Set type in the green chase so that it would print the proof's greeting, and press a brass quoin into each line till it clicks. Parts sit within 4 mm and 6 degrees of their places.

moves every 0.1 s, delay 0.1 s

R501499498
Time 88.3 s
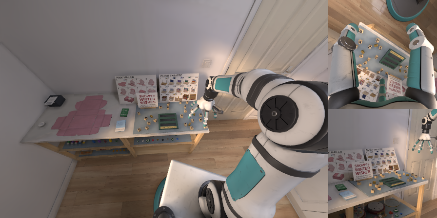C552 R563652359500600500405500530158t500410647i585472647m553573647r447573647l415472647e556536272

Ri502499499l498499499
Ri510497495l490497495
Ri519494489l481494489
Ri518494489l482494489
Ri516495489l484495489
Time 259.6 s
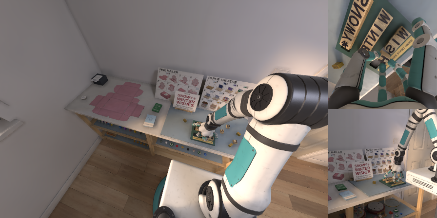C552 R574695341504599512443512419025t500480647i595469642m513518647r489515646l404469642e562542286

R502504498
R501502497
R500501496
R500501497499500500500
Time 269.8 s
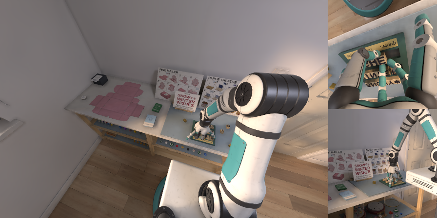C552 R570698342508600497501503600027t500479647i600467639m512517647r486518648l401468639e559547295

Rt500499500m501502500r499501500
Rt500495500i501500499m503504500r497504500l499500499
Ri506498495r498503499l493498495
Rt500497500i509497493r499502499l491497494
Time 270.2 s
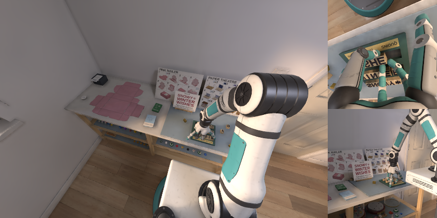C552 R570699342508600497501503600031t500477647i600467639m513519647r486520648l401468639e559547295

Ri510497492r500500499l489497492
R500496499i507498494
R500492499i505499496l495499496
R494487501l497499497
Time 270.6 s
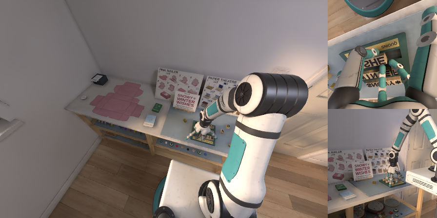C552 R570698342508600497501503600037t500474647i610464632m515521647r485521647l391465632e559547294

R484483506501499501500
R471483512502498502500
R459487516503497503500
R451491519503497504500
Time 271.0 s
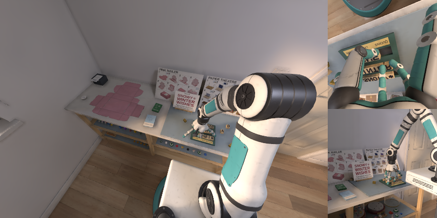C552 R563692345507600498499502600037t500474647i613464629m515521647r485521647l388464630e556544291

R449492521503497504500
R448493521503497505500
R448493521504496505500
R449493523504496504500
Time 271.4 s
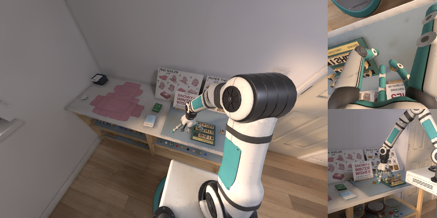C552 R541689354502600503495497600037t500474647i613464629m515521647r485521647l388464629e548545291

R451494525503497504500
R456496530503497504500
R463499538503497504500
R469501545503497504500
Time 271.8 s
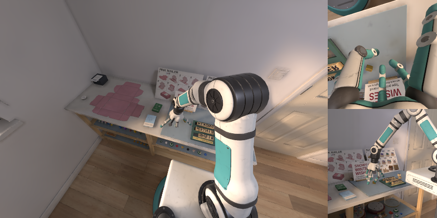C552 R520687366497600507490492599037t500474647i613464629m515521647r485521647l388464629e540548295

R472503548503497504500
R473504549503498503500
R474503550504498503500
R475503551504497503500
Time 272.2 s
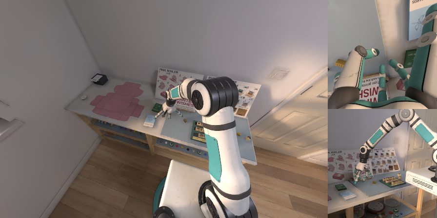C552 R507688386492599510487489598037t500474647i613464629m515521647r485521647l388464629e535559306

R475503551503497503500
R474504550503498503500
R474503550504498503500
R477503547504498503500
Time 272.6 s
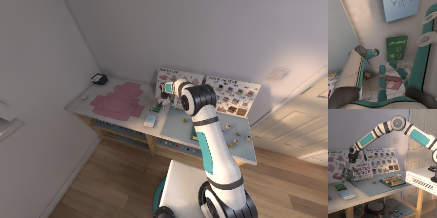C552 R495690409487598514484484597037t500474647i613464629m515521647r485521647l388464629e530575317

R482502541503498502500
R488502534503498502500
R503501522
R517500510502499502500
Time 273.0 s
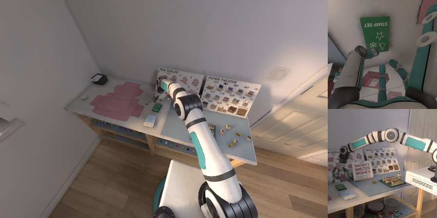C552 R487692427484597517481480596037t500474647i613464629m515521647r485521647l388464629e527596325

R522498500
R519499496501500500500
R512499498
R509501503
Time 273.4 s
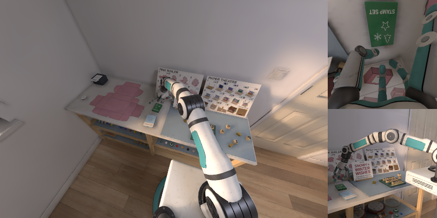C552 R494692429483597518480479596037t500474647i613464629m515521647r485521647l388464629e531595326

R510502508
R512503510
R511501508
R507500505
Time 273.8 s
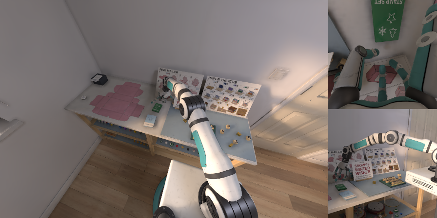C552 R498694432483597518480479596037t500474647i613464629m515521647r485521647l388464629e533599327

R503502501
R501507497
R500508496
R500506496
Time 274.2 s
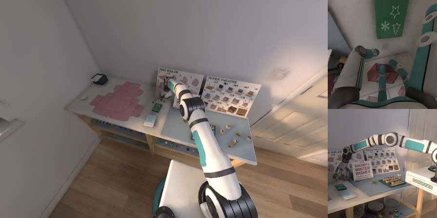C552 R500696434483597518480479596037t500474647i613464629m515521647r485521647l388464629e533601328

hold
hold
hold
hold
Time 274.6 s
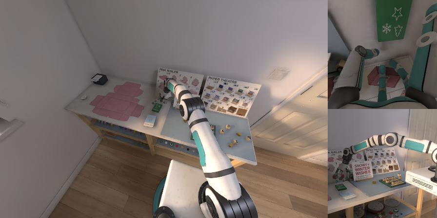C552 R499698433483597518480479596037t500474647i613464629m515521647r485521647l388464629e533601328

hold
R500498498
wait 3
R499499496
R497499495
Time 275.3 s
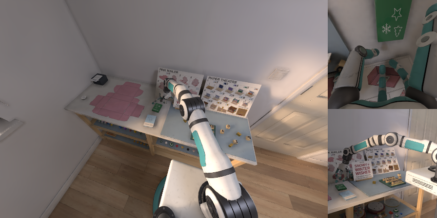C552 R499697433483597518480479596037t500474647i613464629m515521647r485521647l388464629e533601328

R496498494
R495498493
R491498489
R488498486
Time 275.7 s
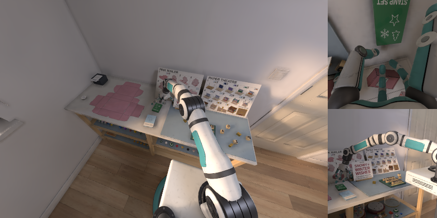C552 R497697431483597518480478596037t500474647i613464629m515521647r485521647l388464629e532599327

R492499490
R498498496
R502496500
R503492502
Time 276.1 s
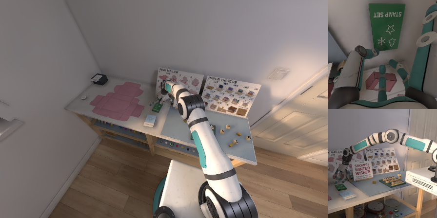C552 R494697428483597518480479596037t500474647i613464629m515521647r485521647l387464629e531595326

R503489503
R502490502
R502493500
R501497499
